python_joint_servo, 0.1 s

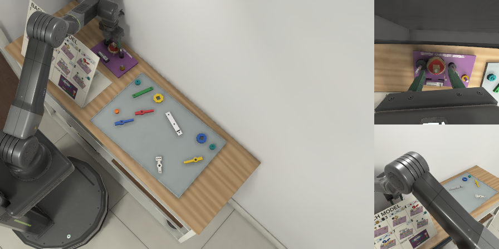R joints -23 63 53 0 64 16, 699 202 935, 0 0 -100, 13 -99 0, 57. Torso joints 539. Base. Camera 96 -619 2376, 35 18 -92, 67 -73 11
arm.servo_j([-0.403, 1.097, 0.921, -0.002, 1.118, 0.274])
arm.gripper.move(0.057)
torso.move(0.539)
base.move(0.000, 0.000, 0.000)

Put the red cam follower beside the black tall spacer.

arm.servo_j([-0.376, 1.029, 0.982, -0.001, 1.126, -0.024])
arm.gripper.move(0.036)
